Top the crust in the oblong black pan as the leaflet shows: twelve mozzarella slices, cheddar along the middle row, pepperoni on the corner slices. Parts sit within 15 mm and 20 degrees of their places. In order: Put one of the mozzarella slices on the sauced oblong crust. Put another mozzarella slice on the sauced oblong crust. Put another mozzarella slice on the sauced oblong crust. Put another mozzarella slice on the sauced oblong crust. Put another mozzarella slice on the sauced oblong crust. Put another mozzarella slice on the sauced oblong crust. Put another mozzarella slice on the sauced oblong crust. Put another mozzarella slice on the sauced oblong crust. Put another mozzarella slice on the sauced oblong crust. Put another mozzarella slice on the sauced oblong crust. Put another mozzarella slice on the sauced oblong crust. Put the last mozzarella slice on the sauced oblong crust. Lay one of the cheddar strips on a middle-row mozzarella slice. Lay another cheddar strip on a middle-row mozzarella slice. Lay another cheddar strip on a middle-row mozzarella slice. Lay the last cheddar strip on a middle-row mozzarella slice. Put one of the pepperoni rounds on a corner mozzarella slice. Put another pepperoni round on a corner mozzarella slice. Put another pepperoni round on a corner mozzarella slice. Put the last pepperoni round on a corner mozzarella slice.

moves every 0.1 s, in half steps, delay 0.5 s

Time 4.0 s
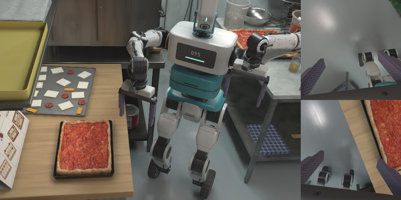C536 R500729529500600500409500541128e496675603 L608701536500600499409500541128e671649577

B561498462
B558498465
B552498469
B543499473
B532499479
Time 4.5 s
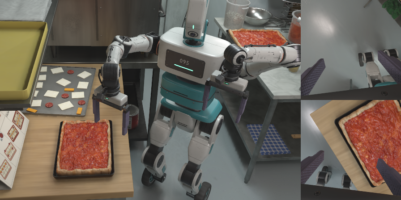C536 R471729515500600500414500552128e478675590 L580701508500600500414500551128e649648544

B520500487
R504498501 L505498504 B508500495
hold
hold
hold
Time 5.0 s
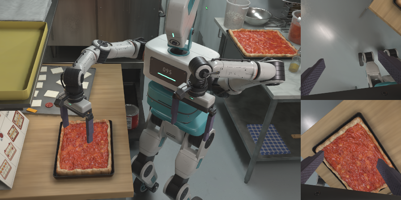C536 R441730504500600500421500562128e456675578 L548702484500600500421500562128e620648510

hold
hold
R500498500 L500500500
hold
hold
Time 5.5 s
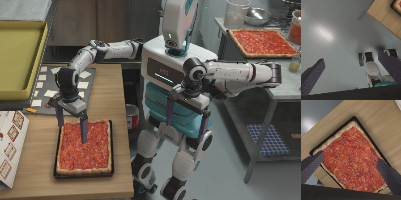C536 R438729503500600500422500563128e453675576 L545701482500600500422500563128e615648505

hold
R497508513500502500460
R491516529499502502460
R483522544499504502460
R481530558497504500500
R478538574497506500500
